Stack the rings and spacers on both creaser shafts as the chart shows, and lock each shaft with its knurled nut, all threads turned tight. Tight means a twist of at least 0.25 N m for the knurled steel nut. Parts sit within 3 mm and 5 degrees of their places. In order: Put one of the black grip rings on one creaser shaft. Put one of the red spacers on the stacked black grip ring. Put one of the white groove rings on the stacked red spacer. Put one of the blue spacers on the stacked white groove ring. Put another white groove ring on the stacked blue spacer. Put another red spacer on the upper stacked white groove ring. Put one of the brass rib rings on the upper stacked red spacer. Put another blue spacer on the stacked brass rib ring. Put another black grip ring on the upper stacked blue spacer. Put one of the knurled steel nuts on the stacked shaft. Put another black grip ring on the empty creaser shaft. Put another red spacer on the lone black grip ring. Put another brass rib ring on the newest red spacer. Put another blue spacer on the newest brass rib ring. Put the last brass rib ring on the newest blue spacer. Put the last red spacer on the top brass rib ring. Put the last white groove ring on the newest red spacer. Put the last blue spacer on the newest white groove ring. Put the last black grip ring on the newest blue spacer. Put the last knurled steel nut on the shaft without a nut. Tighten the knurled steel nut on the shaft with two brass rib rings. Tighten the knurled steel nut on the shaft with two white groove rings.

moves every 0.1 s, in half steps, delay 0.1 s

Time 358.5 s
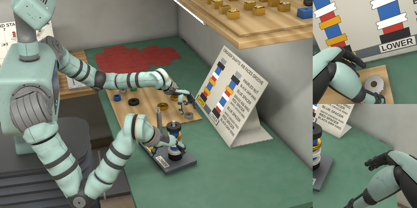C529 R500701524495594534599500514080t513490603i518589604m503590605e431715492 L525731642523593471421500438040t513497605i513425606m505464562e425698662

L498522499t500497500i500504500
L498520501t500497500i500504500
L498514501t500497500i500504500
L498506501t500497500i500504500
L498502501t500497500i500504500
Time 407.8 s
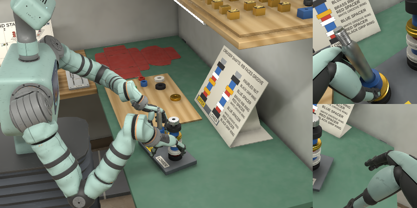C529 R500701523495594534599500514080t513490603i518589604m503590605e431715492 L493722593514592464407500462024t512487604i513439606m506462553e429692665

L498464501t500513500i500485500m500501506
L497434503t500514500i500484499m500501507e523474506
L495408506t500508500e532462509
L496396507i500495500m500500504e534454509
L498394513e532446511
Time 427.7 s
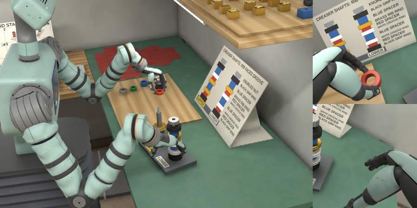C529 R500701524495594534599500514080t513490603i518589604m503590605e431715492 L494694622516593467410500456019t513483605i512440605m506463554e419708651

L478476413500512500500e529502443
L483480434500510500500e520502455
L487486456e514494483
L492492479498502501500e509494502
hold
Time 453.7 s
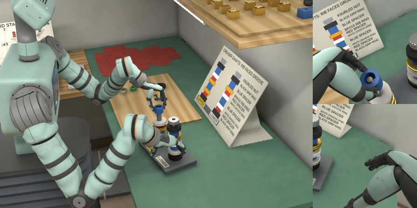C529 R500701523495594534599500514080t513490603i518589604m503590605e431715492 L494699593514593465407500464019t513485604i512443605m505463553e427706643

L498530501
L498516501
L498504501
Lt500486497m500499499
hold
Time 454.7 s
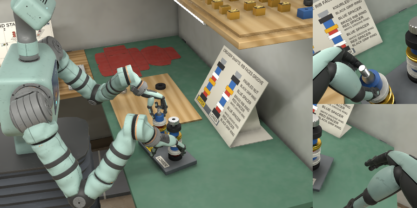C529 R500701523495594534599500514080t513490603i518589604m503590605e431715492 L494706593514593465407500465020t512485604i512443605m505462552e424707646

hold
L496496501
hold
Lt501489498i502511497
L498498501t500497499i500504499
Lt500501500i500499500
Lt500501500i500499500
Lt500502500i500498500
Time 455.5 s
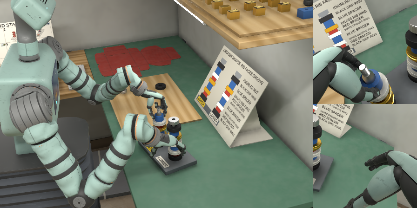C529 R500701523495594534599500514080t513490603i518589604m503590605e431715492 L494707593514593465407500464022t512486604i512442605m505462552e423707646

Lt500502500i500498500
L497494503t500506500i500493500m500501502
L492490515t500510500i500487500m500501505
L486486531t501514500i500483500m500502506
L479482556500498500500t501512501i500485500m500501506
L474482583500494500500t501507500m500500505e466494554
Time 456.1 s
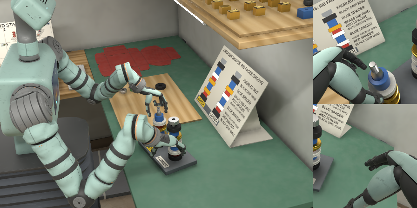C529 R500702523495594534599500514080t513490603i518589604m503590605e431715492 L492705599514593465407500464041t512498604i512425606m505464558e422707648

L476492597500486500500t500501500e454494557
L480506604500476500500m500500502e446498549
L483514605500472500500
L485516605500472500500m500500501
L484516603502470499500
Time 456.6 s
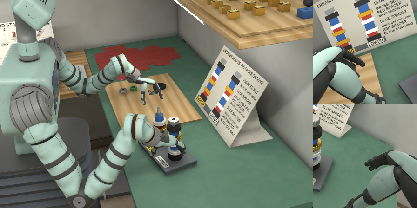C529 R500701524495594534599500514080t513490603i518589604m503590605e431715492 L487706627520592467415500448048t512502605i512420606m505464562e408707662

L485516605502470499500
L487516604500472500500
L487516604501472502500
L484516603502470501500
L486518602502470499500
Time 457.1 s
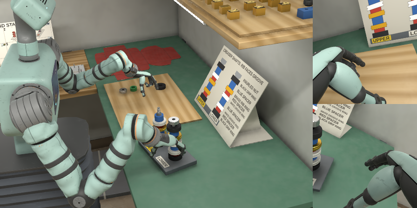C529 R500701524495594534599500514080t513490603i518589604m503590605e431715492 L483711656527593474432499426048t512502605i512420606m505463562e393704671

L489518603502472499500
L491516603502472499500e479486514
L499516602502470499500e494486514
L507516602500470500500
L517516601500472500500
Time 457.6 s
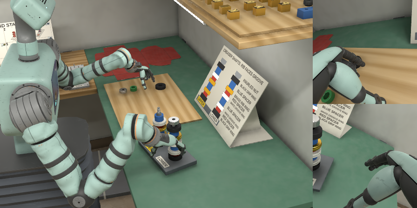C529 R499701524495594534599500514080t513490603i518589604m503590605e431715493 L482716686534593483455500411048t512502605i512420606m505463562e386701675

L527516600502472499500
L533516597502470499500
L535516592502472499500
L533522576502476499500
L525530557502482499500
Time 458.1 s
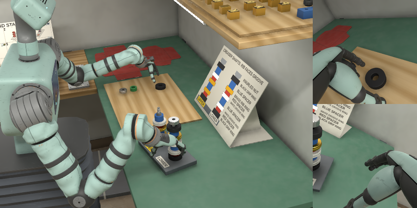C529 R500701524495594534599500514080t513490603i518589604m503590605e431715493 L490722714537593492480499402048t512502605i512419606m505463562e396698677

L513534531502490499500
L505530509
L502516499
hold
hold
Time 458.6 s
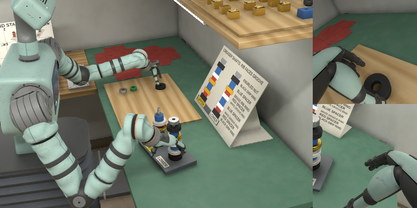C529 R500701524495594534599500514080t513490603i518589604m503590605e431715492 L493730720537593494486500401048t512502605i512419606m505463562e402697676

hold
hold
L499496496
hold
L499496496
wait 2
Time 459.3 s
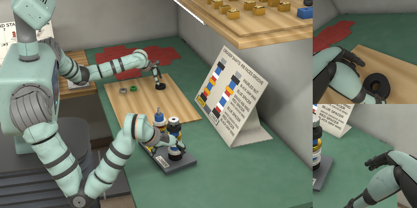C529 R500701524495594534599500514080t513490603i518589604m503590605e431715492 L493730720537593495486500401048t512502605i512419606m505463562e402697676

hold
L499506498t500495500i500504500
L499518498
L499524498e500500500
L499524498t500496500i500503500
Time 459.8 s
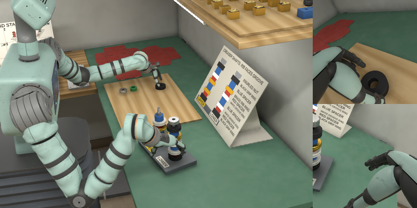C529 R500701524495594534599500514080t513490603i518589604m503590605e431715492 L494733720537593495486500401042t512498605i512423606m505463562e402698676

L499516498t500496500i500503500
L499508498t500496500i500503500
Lt500497500i500503500
Lt500497500i500504500
Lt500497500
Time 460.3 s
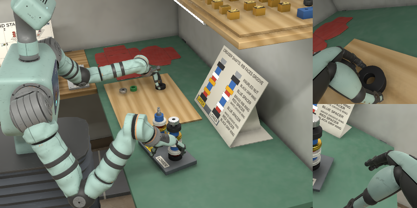C529 R500701524495594534599500514080t513490603i518589604m503590605e431715492 L494737720537593495486500401035t512493605i513427606m505463562e403698675

Lt500497500i500504500
Lt500501500i500504500
Lt500498500i500502500
Lt501491499i501507499m500500498
L497494497t501484498i501513498m500500497
L497482497t501483498i501515498
L499466496t501482498i501517498m500500497
L500446487500502500500i502518498
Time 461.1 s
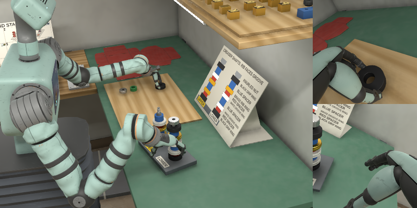C529 R500701524495594534599500514080t513490603i518589604m503590605e431715492 L494735720537593495486500401030t513490604i513431605m505463560e402698675

L502434470500506500500m500500497
L506442442500514500500
L511456418500522500500e496506495
L512462407500524500500m500500498e498508492
L513464402500526500500e503510489
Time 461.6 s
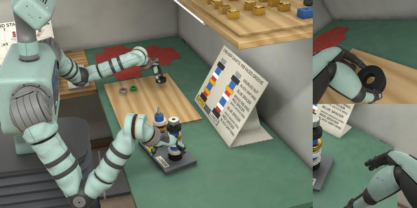C529 R500701524495594534599500514080t513490603i518589604m503590605e431715492 L495722708537593491476500403030t512490604i513431605m505463556e401698675

L514466400500528500500e509510487
L514466398500528500500t501482497m500500498e514510485
L512466399498526501500e518508484
L509466397498526501500
L508466398500528500500m500499499
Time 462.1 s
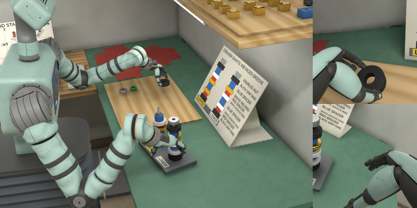C529 R500701524495594534599500514080t513490603i518589604m503590605e431715492 L499713680533593483453501412030t512490604i513431606m505463554e404701672

L504466399498528501500
L499466398498528501500
L495466399498526501500
L494464400498526501500e532502480
L489466399500528500500
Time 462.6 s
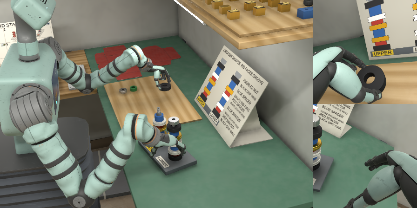C529 R500701524495594534599500514080t513490603i518589604m503590605e431715492 L500704652528593475433500426030t512490604i513431606m505462553e411703665

L483466401500528500500
L479466400498526501500
L477466400498526501500
L474466403498526501500
L471468408498526501500
